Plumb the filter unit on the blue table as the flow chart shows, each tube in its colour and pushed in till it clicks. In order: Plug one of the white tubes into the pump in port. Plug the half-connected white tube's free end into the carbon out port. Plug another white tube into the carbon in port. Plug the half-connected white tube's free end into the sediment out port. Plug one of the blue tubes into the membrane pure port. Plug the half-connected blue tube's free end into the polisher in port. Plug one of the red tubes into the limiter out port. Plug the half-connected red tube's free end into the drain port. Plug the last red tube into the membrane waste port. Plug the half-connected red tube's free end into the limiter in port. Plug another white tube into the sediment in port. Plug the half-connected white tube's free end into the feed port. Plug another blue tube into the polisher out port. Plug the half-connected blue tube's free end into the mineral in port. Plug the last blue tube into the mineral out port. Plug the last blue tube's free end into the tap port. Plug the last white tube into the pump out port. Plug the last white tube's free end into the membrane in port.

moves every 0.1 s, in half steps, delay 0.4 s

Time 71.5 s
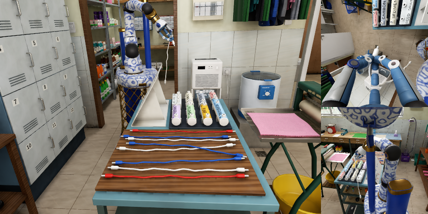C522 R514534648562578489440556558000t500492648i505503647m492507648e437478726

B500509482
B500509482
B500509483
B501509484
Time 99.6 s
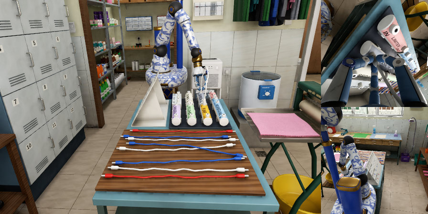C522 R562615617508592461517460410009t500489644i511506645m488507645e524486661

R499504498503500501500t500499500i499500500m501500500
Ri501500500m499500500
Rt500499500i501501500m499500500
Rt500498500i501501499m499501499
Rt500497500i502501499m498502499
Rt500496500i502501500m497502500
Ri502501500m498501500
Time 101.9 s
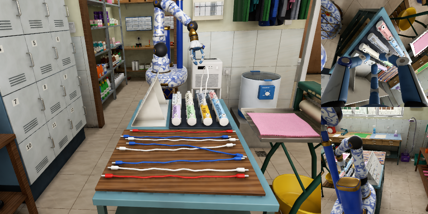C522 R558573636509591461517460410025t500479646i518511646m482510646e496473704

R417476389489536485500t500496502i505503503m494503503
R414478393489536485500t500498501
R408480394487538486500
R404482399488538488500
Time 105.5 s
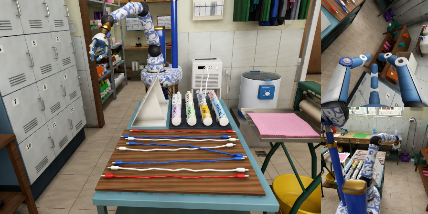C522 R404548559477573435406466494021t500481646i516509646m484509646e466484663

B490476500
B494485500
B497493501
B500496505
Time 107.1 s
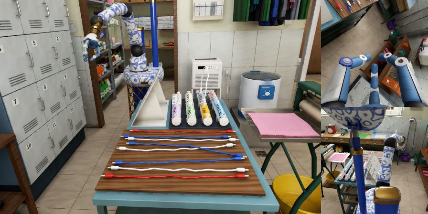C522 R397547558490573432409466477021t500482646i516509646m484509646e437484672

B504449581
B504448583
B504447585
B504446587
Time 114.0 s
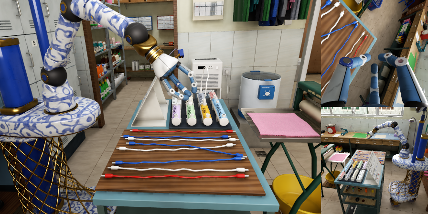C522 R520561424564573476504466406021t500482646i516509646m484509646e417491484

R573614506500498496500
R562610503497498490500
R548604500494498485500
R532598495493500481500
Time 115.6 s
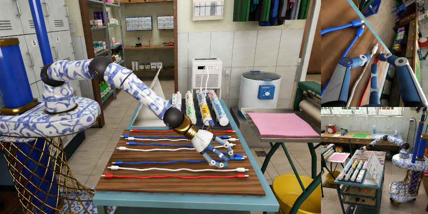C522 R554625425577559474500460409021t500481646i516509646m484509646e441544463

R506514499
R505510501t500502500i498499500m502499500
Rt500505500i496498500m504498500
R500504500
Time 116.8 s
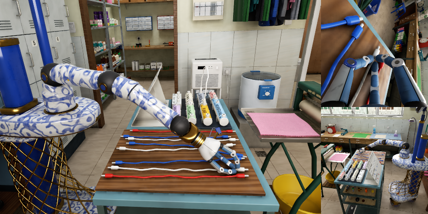C522 R560632422577558474500459409007t500489646i510505647m490507647e445559468

Rt500508496i490493495m511492494
Rt500507496
R500496500i490494495
R498486501
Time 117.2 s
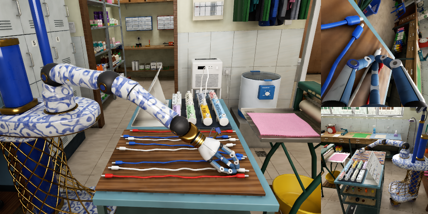C522 R560632423577558474500459409004t500492648i508506648m491507648e445559468

R492466502504500502500i491495495
R480440505512502505500
R461418509524504509500
R438406513542506517500
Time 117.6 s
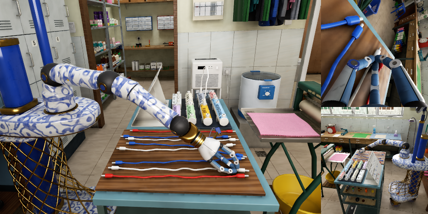C522 R560631422577558474500459409002t500492648i507504647m492507648e445558468

R420400517555508523500
R412396519561510525500
R411396522556512525500
R409396523552512525500
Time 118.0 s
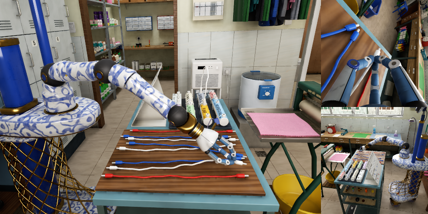C522 R556621424575562478499467406000t500492648i505503647m492506648e443543466

R408398528545514525500
R407398531542514524500
R411400538537514524500
R413404546536512525500
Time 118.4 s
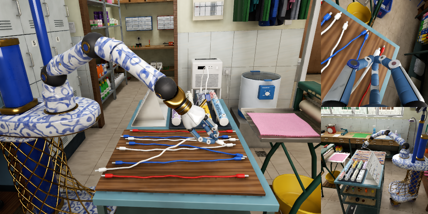C522 R539600428564577500494505400000t500492648i505503646m492506648e435520467

R415406557533510525500
R419410564529508525500
R421410571527508526500
R425414578524506525500
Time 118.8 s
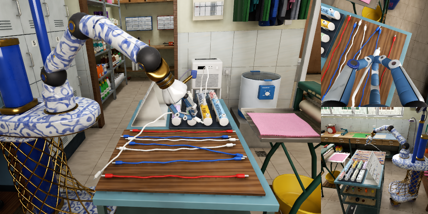C522 R520579435553583517481532407000t500492648i505503646m492506648e424503471

R426414583524504525500
R427418582523504524500
R429422585523506524500
R429428592520506523500
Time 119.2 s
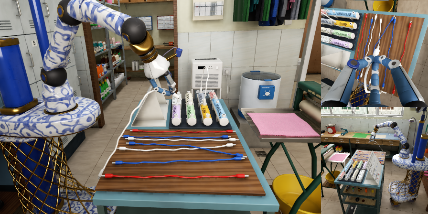C522 R502561449541586531468546417000t500492648i505503646m492506648e414491479

R431436600519504521500
R433448611520504518500
R439462617518506515500
R442474622514506513500
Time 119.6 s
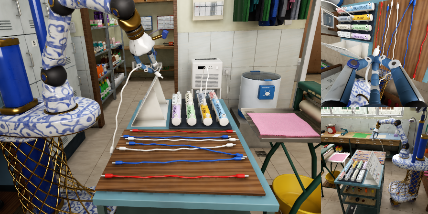C522 R487544467530585543457552426000t500492648i505503646m492506648e403482488

R445486627513506511500
R449496631511506507500
R454502631508506507500
R454506631508508507500
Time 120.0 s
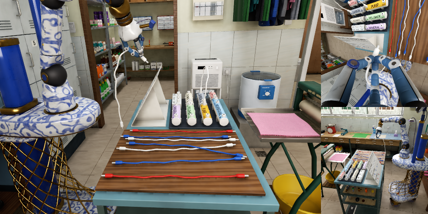C522 R473533489522582552447555435000t500492648i505503646m492506648e390476498

R456506630510508506500
R455508633510508506500
R454506631509506504500
R455506628509506504500
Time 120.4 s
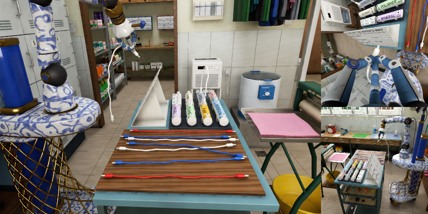C522 R464531513521580557442556442000t500492648i505503646m493506648e373473507

R459504616507506505500
R470504587506506503500
R481502555505504501500
hold
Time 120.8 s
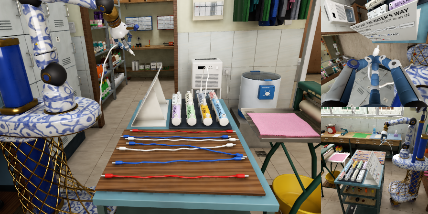C522 R454533543521577560436557449000t500492648i505503646m493506648e360474512

R499498505
hold
hold
hold
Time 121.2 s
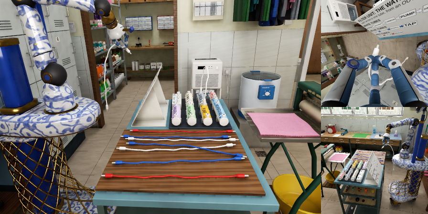C522 R447534562522575562433558454000t500492648i505503646m493506648e354475513

hold
R500500500
B500502500
B500504500
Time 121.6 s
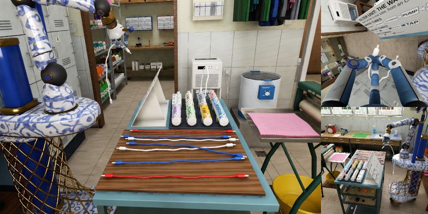C522 R447534563522575563433558454000t500492648i505503646m493506648e353475513

B500506500
B500507501
B500509501
B500510501
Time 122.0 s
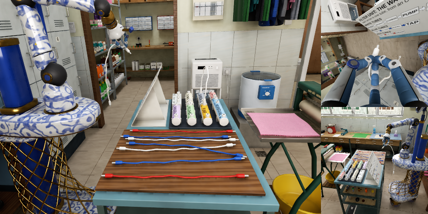C522 R447534563522575563433558454000t500492648i505503646m493506648e353475513

B500510500
B500510500
B500510501
B500511501
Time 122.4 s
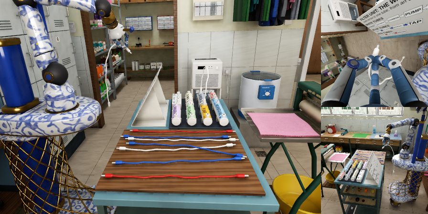C522 R447534566522575563433558454000t500492648i505503646m493506648e354475516

B500510500
B500509500
B500509501
B500508501
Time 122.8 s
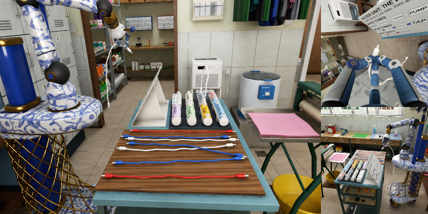C522 R448534570522575563433558454000t500492648i505503646m493506648e354475520

B500506500
B500504500
hold
hold
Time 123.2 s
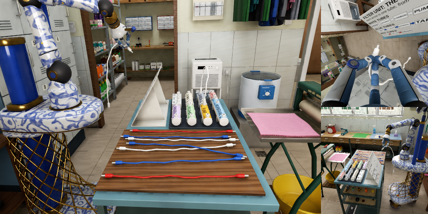C522 R448534574522575563433558454000t500492648i505503646m493506648e355475524

B500501500
B500503500
B500505500
B500506500
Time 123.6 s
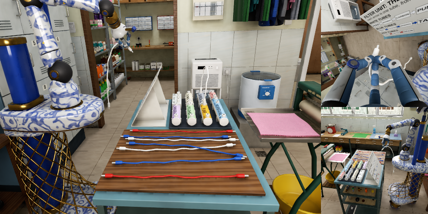C522 R448534576521575563433558454000t500492648i505503646m493506648e355475526

B500507501
B500508501
B499509500
B499510500
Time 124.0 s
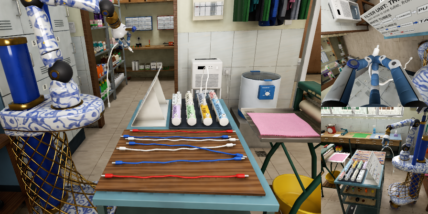C522 R448534578521575563433558454000t500492648i505503646m493506648e355475527

B500511501
B500511501
B500510501
B500510500
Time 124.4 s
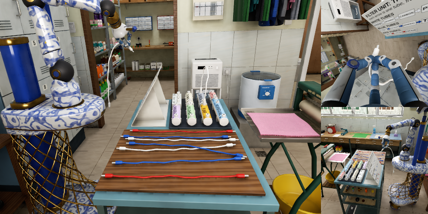C522 R449534581521575563433558454000t500492648i505503646m493506648e355475531

B500509500
B500508500
B500507501
B500506501
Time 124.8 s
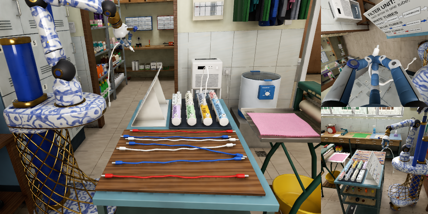C522 R449534586521575563433558454000t500492648i505503646m493506648e356475535

B500505500
hold
hold
B500501500
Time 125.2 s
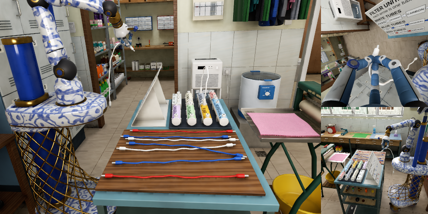C522 R449534589521575563433558454000t500492648i505503646m493506648e356475538

B500503500
B500505501
B500506501
B500507500
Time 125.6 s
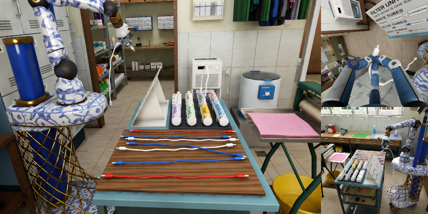C522 R449534590521575563433558454000t500492648i505503646m493506648e356475540

B500508500
B500509501
B500510501
B500511500
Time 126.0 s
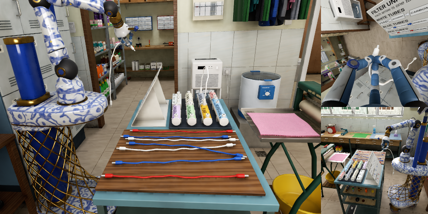C522 R449534592521575563433558454000t500492648i505503646m493506648e357475541

B500511500
B500510501
B500510501
B500509501
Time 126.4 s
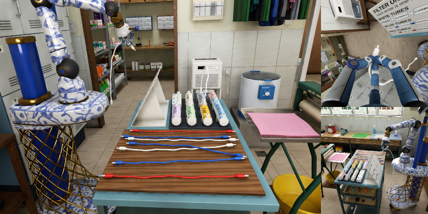C522 R450534596521575563433558454000t500492648i505503646m493506648e357475545

B500508500
B500507500
B500506500
B500504500
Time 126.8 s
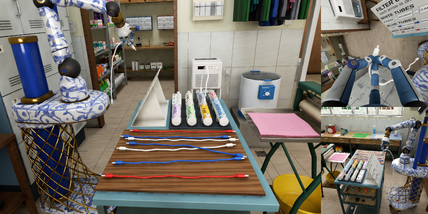C522 R450534600521575563433558453000t500492648i505503646m493506648e358475549

hold
B500501500
B500502501
B500503501
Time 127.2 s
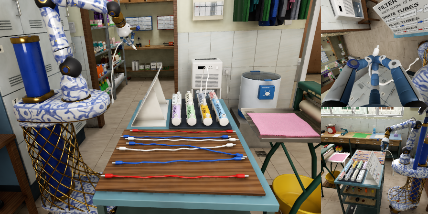C522 R451534604521575563433558453000t500492648i505503646m493506648e358475552

B500504500
B500506500
B500508500
B500509501
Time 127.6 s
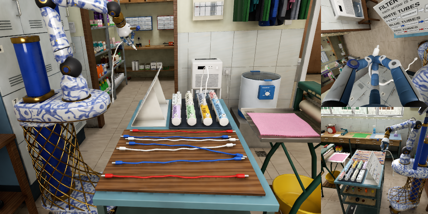C522 R451534604521575563433558453000t500492648i505503646m492506648e358475553

B500509501
B499510500
B499510500
B500511501
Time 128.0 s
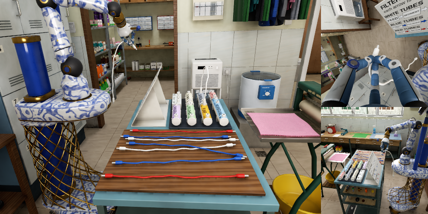C522 R451534606521575563433558453000t500492648i505503646m492506648e358475556

B500511501
B500510500
B500509500
B500508501
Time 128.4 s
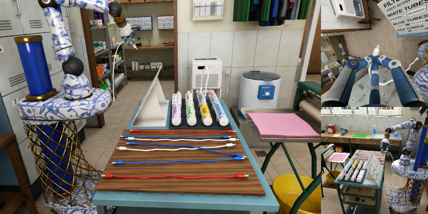C522 R451534610521575563433558453000t500492648i505503646m492506648e359475560

B500508501
B500506500
B500505500
hold
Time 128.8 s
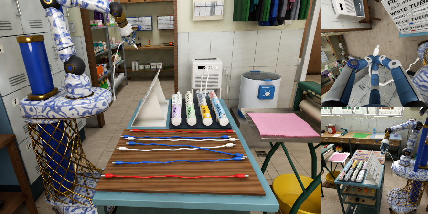C522 R451534615521575563434558453000t500492648i505503646m492506648e359475564

hold
B500501500
B500503500
B500504500
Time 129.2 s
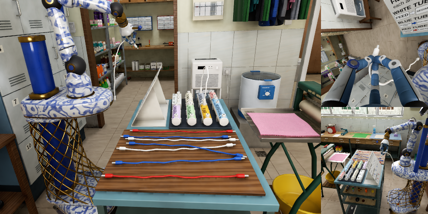C522 R452534618520575563434558453000t500492648i505503646m492506648e359475566

B500505500
B500507501
B500508501
B500509501
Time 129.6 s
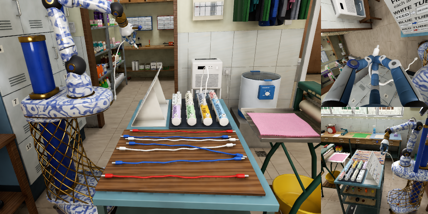C522 R452534619520575563434558453000t500492648i505503646m492506648e359475567

B500510500
B500511500
B500511501
B500511501
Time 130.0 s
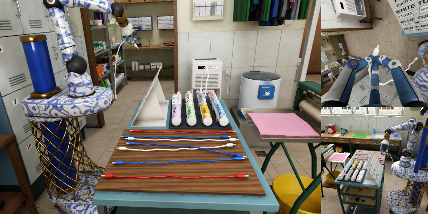C522 R452534622520575563434558453000t500492648i505503646m492506648e360475570

B500510500
B500509500
B500508501
B500507501
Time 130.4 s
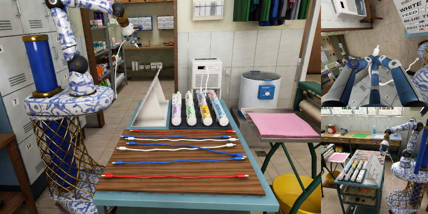C522 R452534626520575563434558453000t500492648i505503646m492506648e360475574

B500506500
B500505500
hold
hold
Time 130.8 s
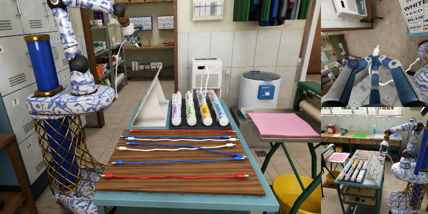C522 R453534630520575563434558453000t500492648i505503646m492506648e361475578

B500501500
B500503500
B500504500
B500505500
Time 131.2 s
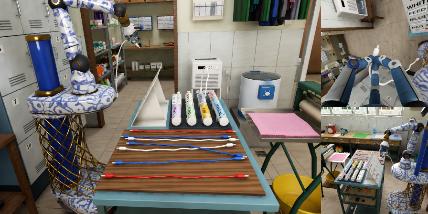C522 R453534633520575563434558453000t500492648i505503646m492506648e361475580

B500507500
B500508501
B500509501
B500510501
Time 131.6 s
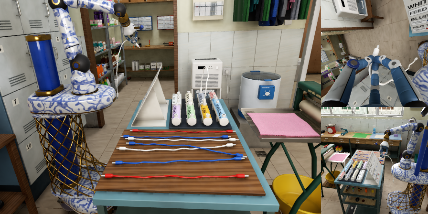C522 R453534634520575563434558453000t500492648i505503646m492506648e361475581

B500511500
B500511500
B499511501
B499510501
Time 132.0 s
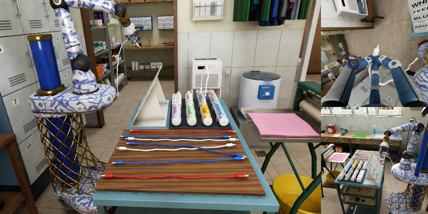C522 R453534637520575563434558453000t500492648i505503646m492506648e361475584

B500509500
B500509500
B500508501
B500507501
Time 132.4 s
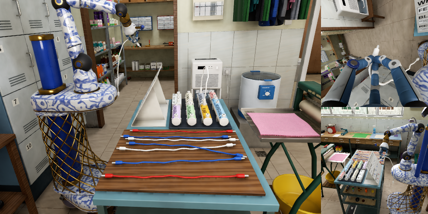C522 R453534641520575564434558452000t500492648i505503646m492506648e361475589

B500506500
hold
B500502500
hold
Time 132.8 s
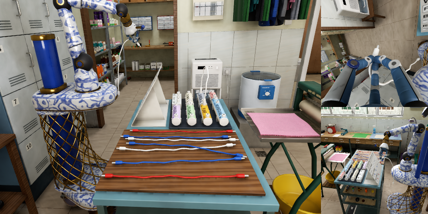C522 R454534645520575564434558452000t500492648i505503646m492506648e362475592

B500502500
B500503500
B500504500
B500505501
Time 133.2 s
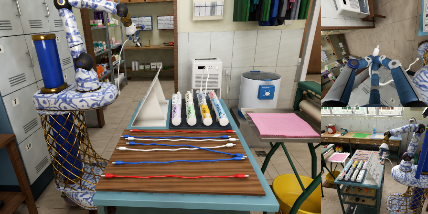C522 R454534647520575564434558452000t500492648i505503646m492506648e362475594

B500507501
B500509500
B500510500
B500510501
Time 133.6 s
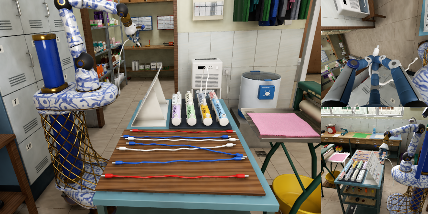C522 R454534648520575564434558452000t500492648i505503646m492506648e362475595

B500510501
B500510501
B500510500
B500510500
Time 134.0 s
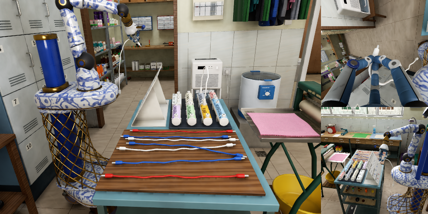C522 R454534652520575564434558452000t500492648i505503646m492506648e362475599

B500510501
B500509501
B500508500
B500506500
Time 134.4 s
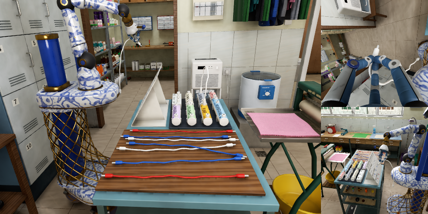C522 R454534656520575564434558452000t500492648i505503646m492506648e363475603

B500505500
hold
B500502500
hold
